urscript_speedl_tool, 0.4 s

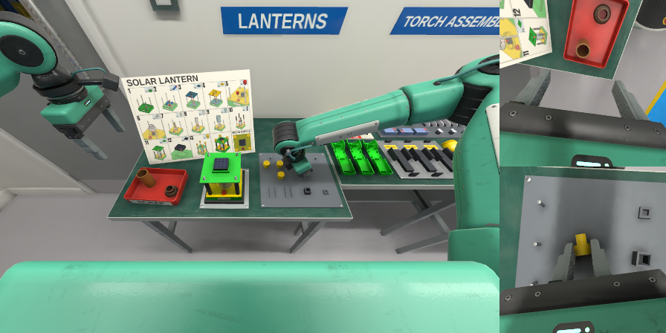R 200 490 364, 48 87 13, 25 0 -97, 23. L -360 298 317, 0 100 1, 1 1 -100, 90. Base. Head 0 52. Camera 514, 0 79 61, 100 0 0

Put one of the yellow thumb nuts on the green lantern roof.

speedl(in_tool([0.021, -0.002, -0.053, 0.03, -0.54, 0.04]), a=5) # right
rq_move(255) # right
speedl(in_tool([0.000, 0.000, 0.000, 0.00, 0.00, 0.00]), a=5) # left
rq_move(47) # left
set_base([0.000, 0.000, 0.000])
set_head([0.00, 0.00])
